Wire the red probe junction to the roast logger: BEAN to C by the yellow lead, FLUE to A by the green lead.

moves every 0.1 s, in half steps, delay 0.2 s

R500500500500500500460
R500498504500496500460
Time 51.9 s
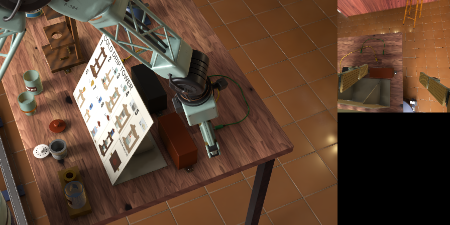C552 R523825493515595526527521406176e434655454

R499498509500490500460
R500496515499482498460
R501492523499474498460
R500488530499468498460
R500488532499464498460
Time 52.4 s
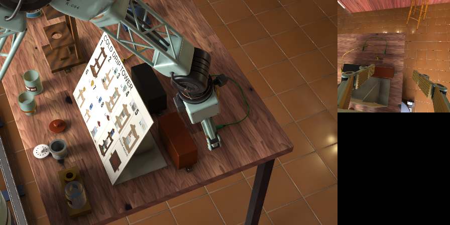C552 R523823496513595527540520410136e434656455

R500488532499462498460
R500488532501462497460
R501488534501464497460
R500488532501464497460
R500488532501464497460
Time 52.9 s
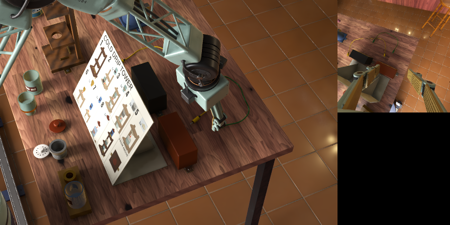C552 R523820505505596529569518429092e436657459

R500488532503464497460
R499490535503462497467
R500490537503462497500
R500492537504464498500
R501492534504464498500
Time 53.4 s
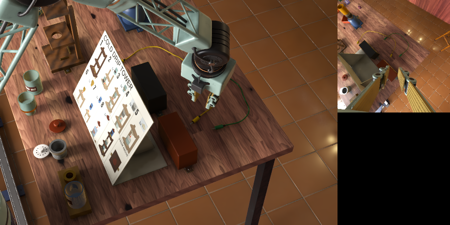C552 R523817514498595530589516458030e439660463

R501496534503464497500
R499498535503464497500
R499500535503462497500
R501504534501462497500
R502506536503464497500
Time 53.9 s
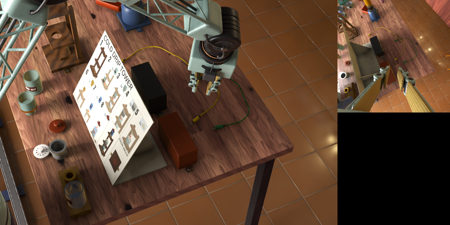C552 R523816524490595529599513492030e443663468

R501508534504464498500
R500512532504464498500
R502516532504464498500
R500518530503464497500
R500520526503464497500
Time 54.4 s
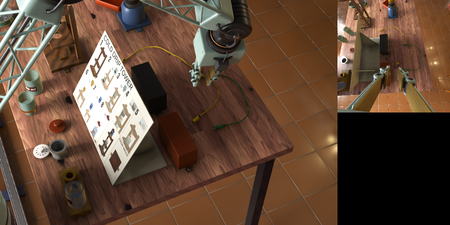C552 R523818533482595526596511527030e449670475

R502522525502462499500
R502522521502462499500
R502526521504464498500
R499528520504464498500
R501534519502464499500
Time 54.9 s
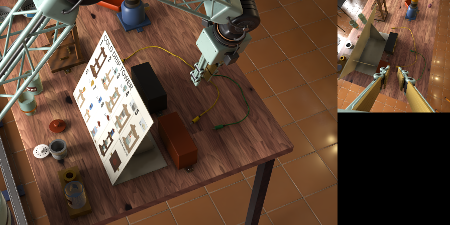C552 R523824539475595520580509559030e456678483

R501536517502464499500
R502534514502464499500
R501534513502464499500
R501532513502464499500
R501528508502462499500
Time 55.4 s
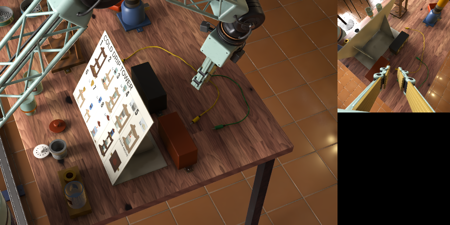C552 R524833544469595511555508583030e462687490

R500526506502462499500
R501530508502464499500
R501532508502464499500
R501534508502464499500
R501534508503464501500
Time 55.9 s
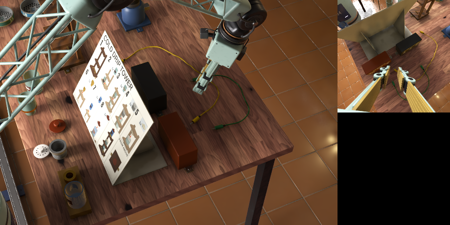C552 R524841546467594502522506597030e466695498

R501534508501462502500
R501534508501462502500
R499532509502464499500
R501530508502466499500
R501530508501466502500
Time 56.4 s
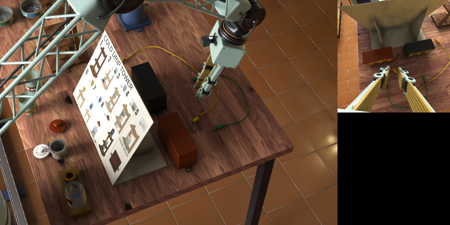C552 R524851548466594492487504599030e469704505

R503526507501472502500
R500518504500480500500
R499508503500488500500
hold
hold
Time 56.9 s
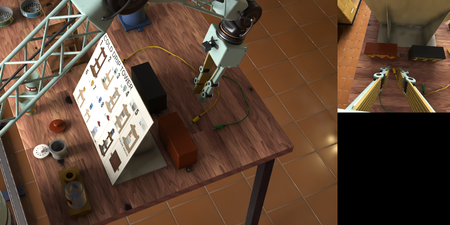C552 R524856550468593485465503594030e470709511

hold
hold
R500506500500496500500
R501510502500490500500
R502518504501480502500
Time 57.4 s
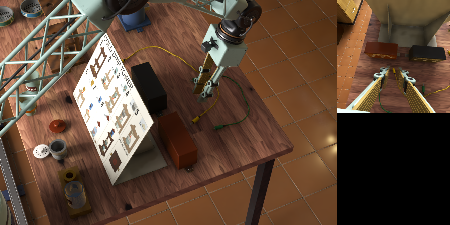C552 R525857550468593484463503593030e470710511

R500524506501472502500
R501532508501468502500
R499534509499466503500
R501532508500466504500
R500530506502468504500
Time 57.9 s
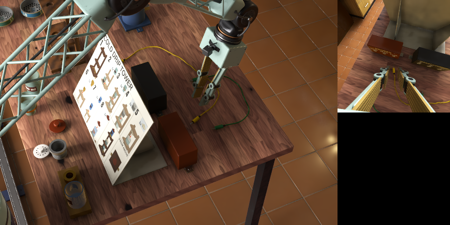C552 R525864551470593477441501581030e471716517

R499546503501480502500
R494560502
R494560502
R495544498501500497500
R497526497
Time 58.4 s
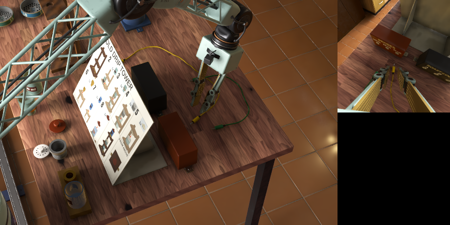C552 R524877552472592472429500571030e473725522

R499514498
R500504500
hold
hold
hold
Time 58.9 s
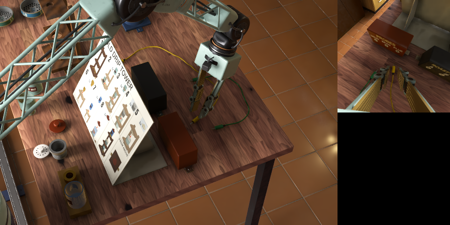C552 R524880552473592473429500571030e473726522

R499510498
R499518498
R499524498
R497524499
R497522497
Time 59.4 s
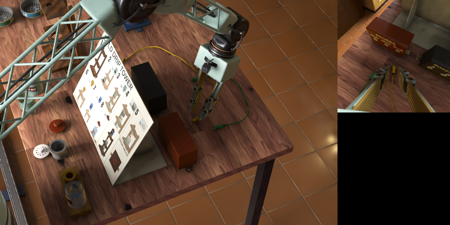C552 R524884552473592473429500571030e474728523

R497518497
hold
R500502500
hold
hold
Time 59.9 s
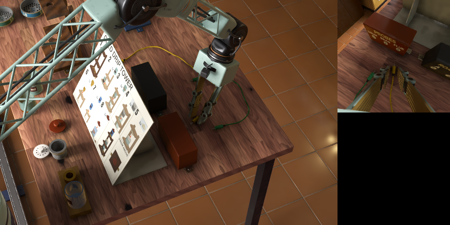C552 R523887551473592473429500571030e475729523

R500502500500500500470
hold
R500500500
hold
hold
hold
